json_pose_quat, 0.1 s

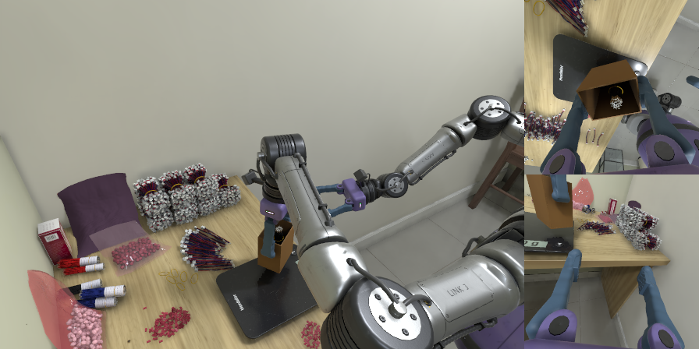R 462 320 61, 33 93 -17, 94 -34 0, 90. L 365 504 118, 1 0 -100, 55 -84 1, 74. Camera -54 796 649, 70 -42 -59, -50 -87 2
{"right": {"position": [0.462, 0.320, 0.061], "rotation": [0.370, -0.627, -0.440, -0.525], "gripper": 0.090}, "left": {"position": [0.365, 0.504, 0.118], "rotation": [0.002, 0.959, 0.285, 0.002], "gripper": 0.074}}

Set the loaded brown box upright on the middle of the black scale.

{"right": {"rotation": [0.369, -0.627, -0.440, -0.526]}, "left": {"position": [0.343, 0.517, 0.119], "rotation": [-0.001, 0.935, 0.355, -0.001], "gripper": 0.072}}
